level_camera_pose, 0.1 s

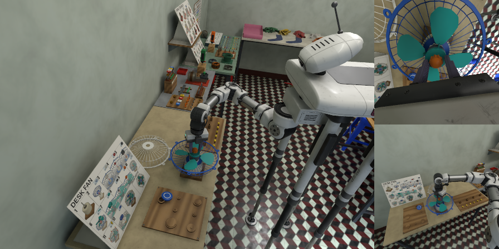R 90 882 938, 1 100 -1, 97 0 24, 39. Base. Camera 1044, 3 61 79, 100 -5 0
R522720484501600499597500524039 B500500500

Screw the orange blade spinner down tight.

R522720484500600499572500569039
